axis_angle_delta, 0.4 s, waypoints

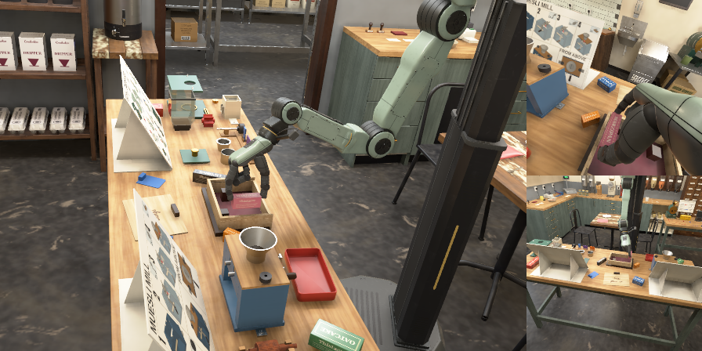R 555 351 115, -14 31 -94, 92 40 -1, 52, tips 20 8 149, 19 104 150, 8 54 76, -14 52 67. Base. Camera 424 1554 883, 6 -86 -50, -98 -14 11

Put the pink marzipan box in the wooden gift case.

position: -0.1 0.0 -0.8; rotation: 0.45 -0.88 0.13 0.3; gripper: 3.7; thumb: 0.0 1.7 -0.1; index: 0.1 -1.7 -0.1; middle: 0.0 0.0 0.0; ring: 0.0 0.0 0.0
